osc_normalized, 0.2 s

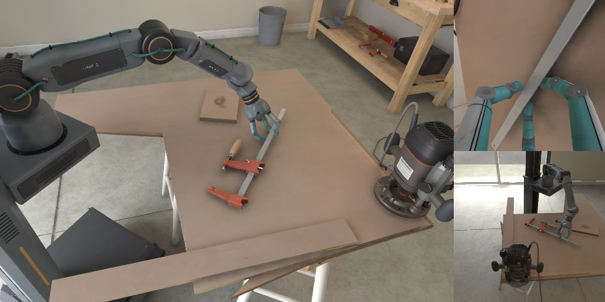R 594 -544 794, 5 -55 -83, -4 83 -56, 37, tips 0 -22 147, 27 12 146, -26 12 146. Camera -315 -840 1553, 65 34 -67, 49 -87 3

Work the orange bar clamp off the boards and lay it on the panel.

[-0.001, 0.039, 0.084, 0.112, 0.012, 0.003, 0.53, 0.000, 0.000, 0.000, -0.008, -0.004, 0.005, 0.008, -0.002, 0.005]
